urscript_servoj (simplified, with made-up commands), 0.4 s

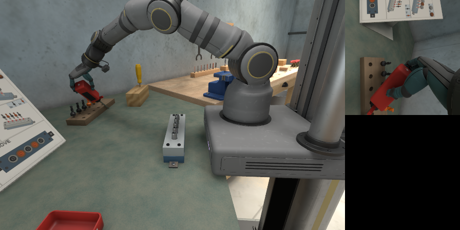R joints -7 53 -43 66 72 41 -95, 674 -150 998, 22 -37 -90, 85 52 0, 42, tips 18 2 104, 20 61 105, 7 51 111. Torso joints 580. Base. Camera 225 517 1167, 11 -91 -39, -99 -10 -4
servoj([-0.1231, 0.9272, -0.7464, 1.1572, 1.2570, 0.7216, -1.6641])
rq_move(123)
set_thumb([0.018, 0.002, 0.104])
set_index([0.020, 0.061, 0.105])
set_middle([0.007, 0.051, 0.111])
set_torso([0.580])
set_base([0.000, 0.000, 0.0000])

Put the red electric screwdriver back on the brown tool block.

servoj([-0.1177, 1.0432, -0.6357, 1.0629, 1.3332, 0.6214, -1.8355])
rq_move(168)
set_thumb([0.013, 0.019, 0.104])
set_index([0.020, 0.062, 0.105])
set_middle([0.005, 0.037, 0.105])
